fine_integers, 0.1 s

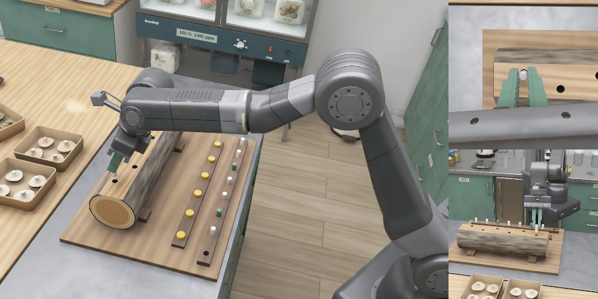R 452 -594 183, 27 -29 -92, -74 -67 0, 11. Camera 773 69 838, -54 -55 -64, -76 65 9
45212,-59418,18309,26794,-11854,5530,1067

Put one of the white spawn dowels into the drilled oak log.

45226,-59417,18054,26797,-11854,5531,0
